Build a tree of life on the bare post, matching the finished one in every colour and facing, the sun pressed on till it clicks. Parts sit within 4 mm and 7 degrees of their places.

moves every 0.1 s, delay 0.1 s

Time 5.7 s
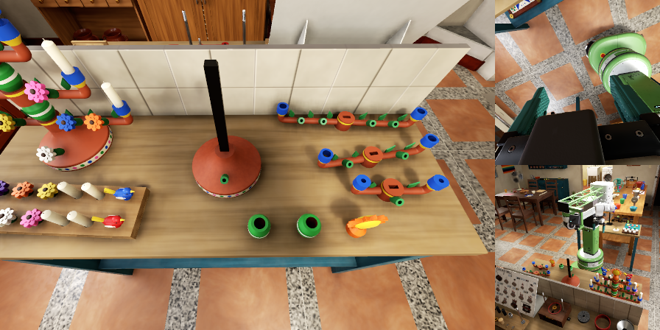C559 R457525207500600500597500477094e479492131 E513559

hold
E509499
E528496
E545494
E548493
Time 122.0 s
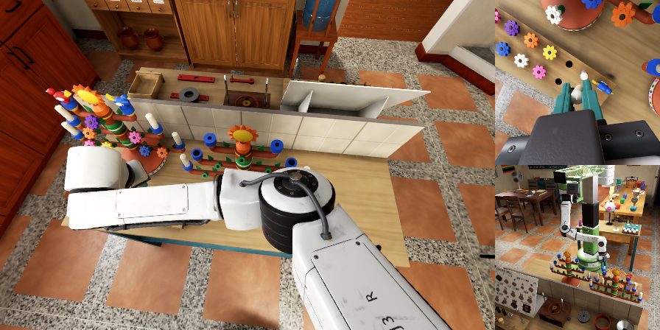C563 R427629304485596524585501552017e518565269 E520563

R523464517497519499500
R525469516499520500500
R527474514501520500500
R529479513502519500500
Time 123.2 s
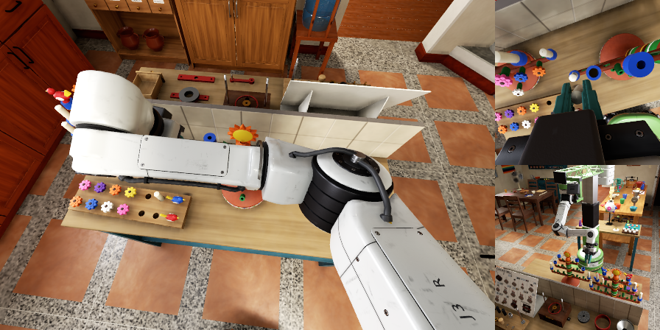C563 R459605321510594534596500472017e534561273 E520563

R517504505504518498500e498503498
R513504503503517498500e495501499
R507503502502514499500
R503502500501510499500
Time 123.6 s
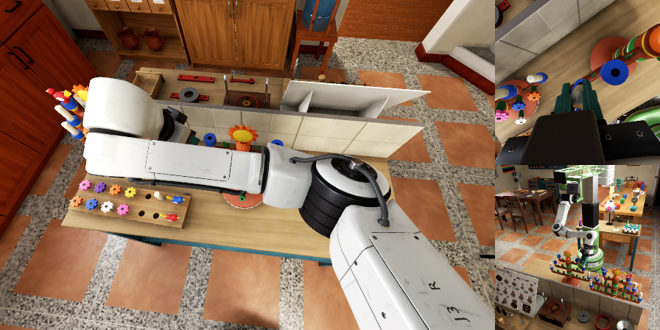C563 R467607324521591536585500448017e533563272 E520563

hold
R500500499500501500500
hold
hold
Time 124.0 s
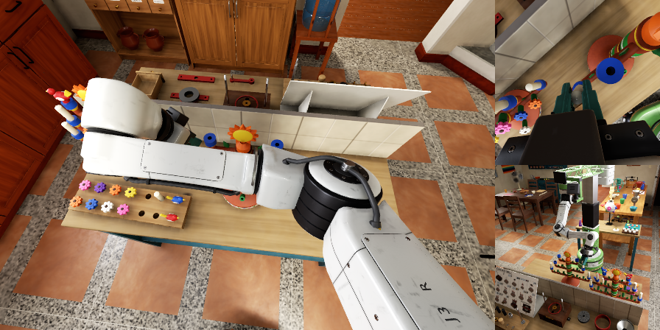C563 R467608324525591534580500441017e531564272 E520563

hold
R500500500
R500502500
R500504499501500499500
R500505499
R500505500
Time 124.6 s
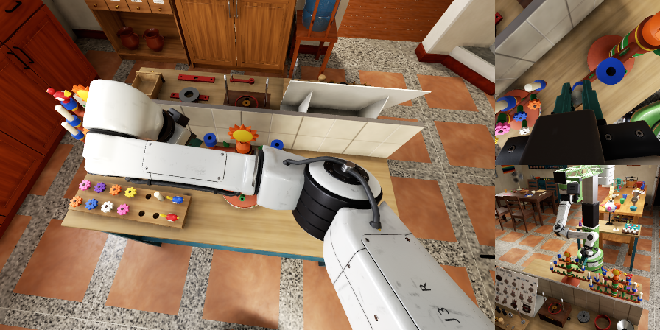C563 R468609324525590534580500441017e531564272 E520563

R500505500
R500506500
R500506500
R500505500
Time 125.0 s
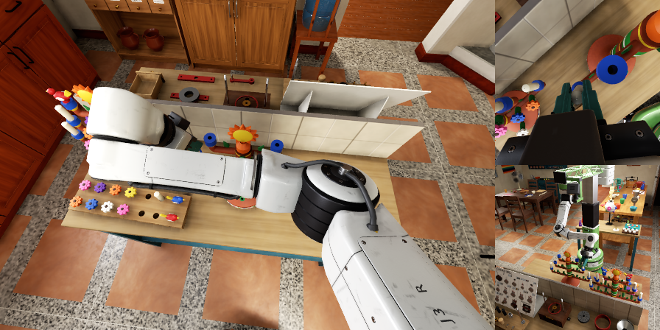C563 R468611324526590535580500441017e531565271 E520563

R500505499
R500505499
hold
hold
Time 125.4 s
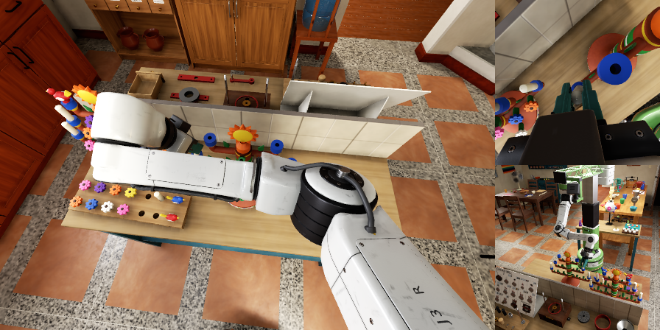C563 R467613324526590535580500441017e531566270 E520563

hold
R500500500500500500515
hold
hold
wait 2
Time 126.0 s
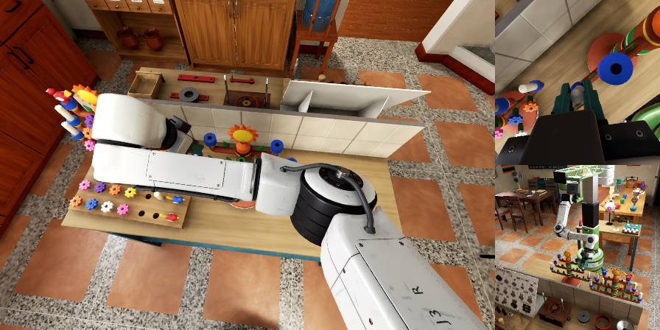C563 R467614324526590535580500441024e531566270 E520563

hold
R499497499
R497489496
R496482494
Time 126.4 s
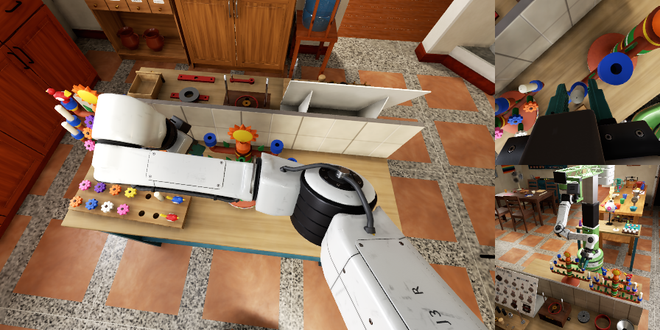C563 R467614324526590535580500441032e531566270 E520563

R496481493500499500500e500492505
R495485494500496500500
R495490495500491500500
R494495495499487500500
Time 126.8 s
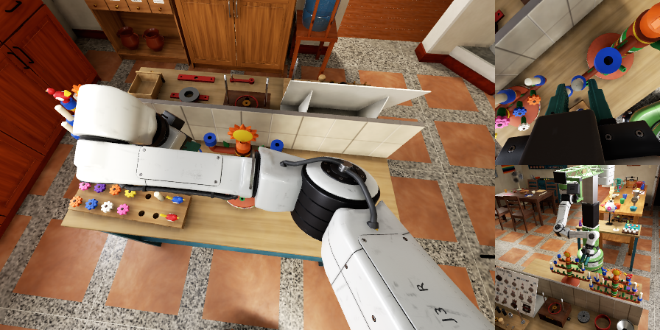C563 R465607321525590536582500443032e531564272 E520563

R491497493499484501500
R488499490499482501500
R485501487498481500500
R483503486498481500500e504498501
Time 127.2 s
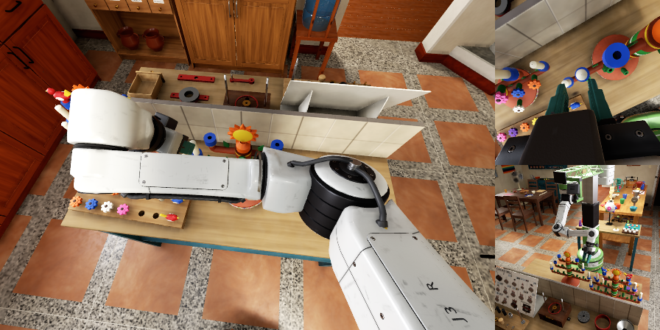C563 R462605318516591539592500462032e534564272 E520563

R481506485499481501500e503498501
R482509485499482501500
R482512485499482500500
R482515487499481500500
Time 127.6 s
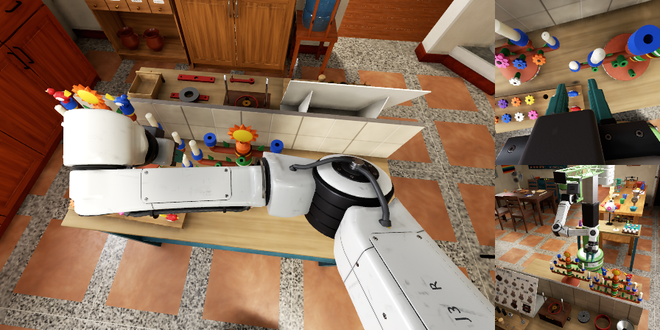C563 R454608312505591540599500488032e535564272 E520563

R482519488500481500500
R483522490500481500500
R484525492501481500500e501504498
R485527494501481501500e502504498
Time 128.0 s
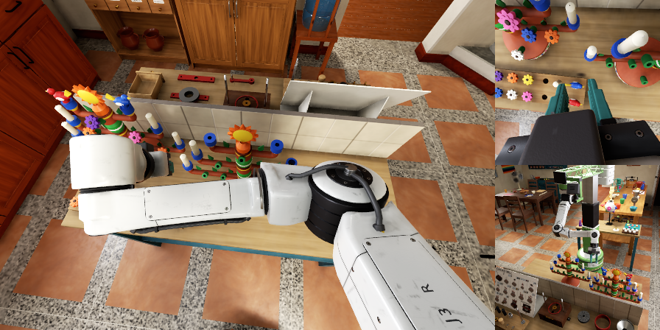C563 R447615307494592539599500515032e535566271 E520563

R485529495501482501500e501505497
R485531495501482501500
R485532495501481501500
R486534495501481501500
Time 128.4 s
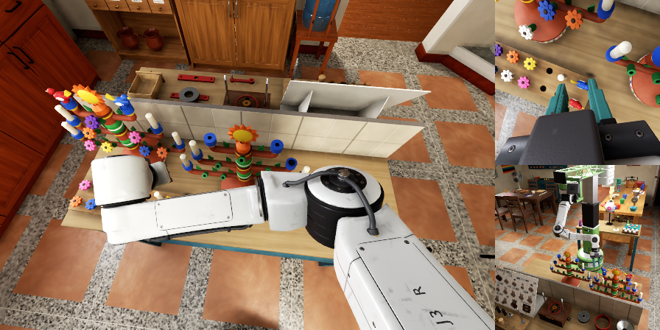C563 R441628305483591538591500541032e535568270 E520563

R486535495501481500500e494506496
R486534496500482500500e492503497
R487531497500482500500e491502498
R489526497500484501500e492502498
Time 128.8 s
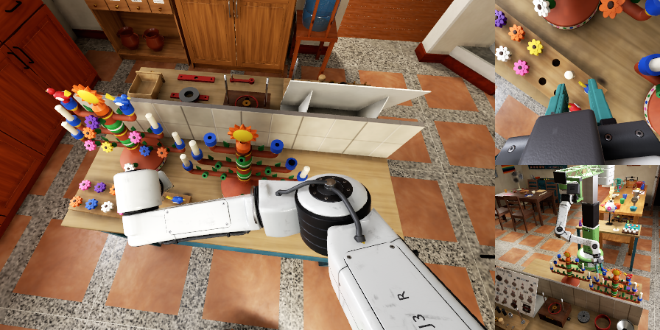C563 R435642303473591533577500564032e532571268 E520563

R493517498500488501500
R496509499500492500500
hold
hold
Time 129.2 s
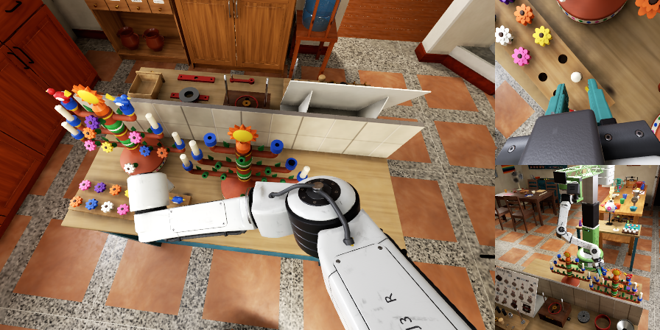C563 R431650303467590527564500577032e529571267 E520563

hold
hold
R498507502
R495514504
R493518504
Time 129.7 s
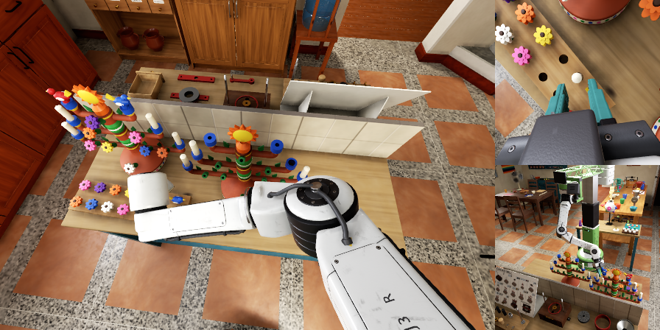C563 R431651303467591527563500577032e529571267 E520563

R493517505
R494517505
R495515505
R496512503
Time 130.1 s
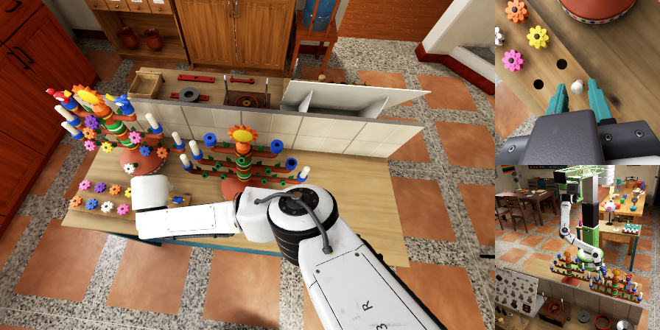C563 R428659305467591527563500577032e523574264 E520563

R497509502
R498505501
hold
hold
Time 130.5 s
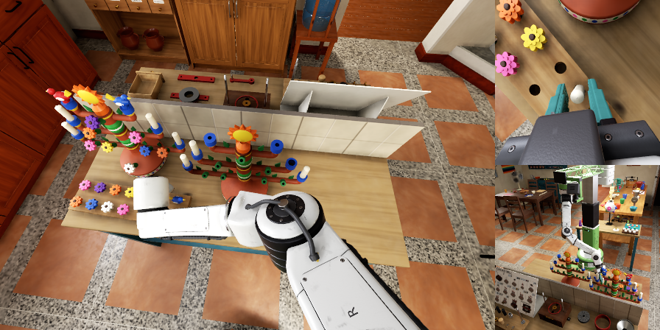C563 R427663306467591527563500577032e519575262 E520563

R500499500500500500480
hold
hold
hold
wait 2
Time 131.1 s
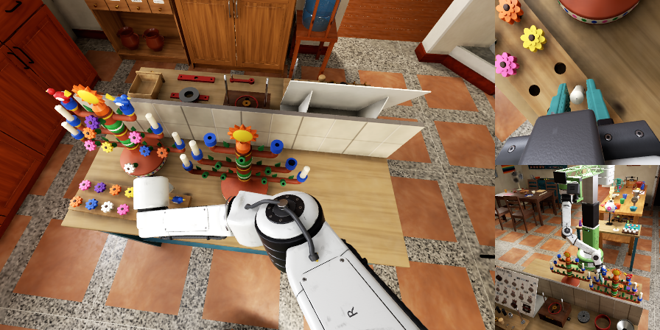C563 R427663306467591527563500577024e519575262 E520563

hold
hold
R500498500
R500493500
R500486500e506493507
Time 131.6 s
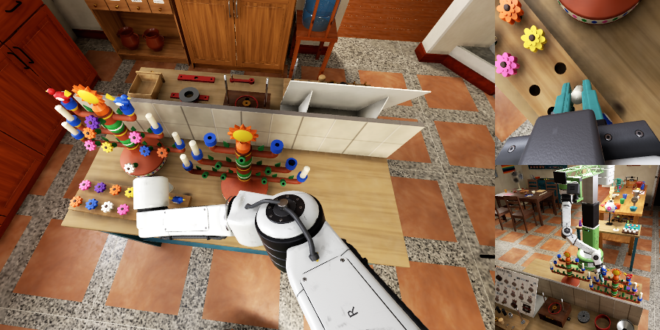C563 R427663306467591527563500577017e519575262 E520563

R501481500e508490509
R502477500500501500500e510490509
R508469499500502500500e519489511
R517461499500504500500e529488513
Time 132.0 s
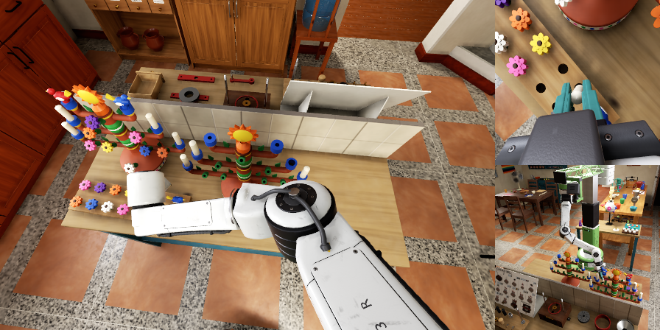C563 R427654306467590527564500577017e522572266 E520563

R530461496500504500500e541490511
R541466494500505500500e549493506
R549472492499505500500e553495502
R552475492499506500500e554496498
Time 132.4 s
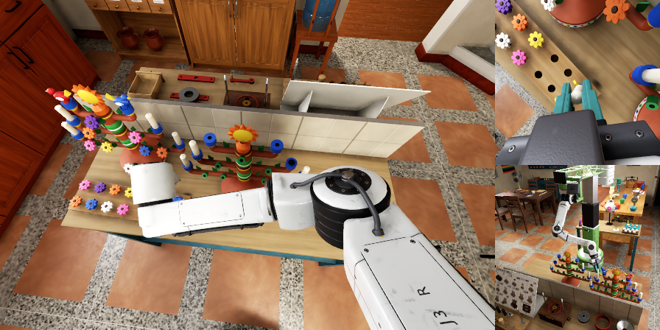C563 R441639304469590530569500572017e538568270 E520563

R553478492499506500500e553496494
R553479492500506500500e551495491
R553480492500507499500e549494489
R554481492499507499500e548493487
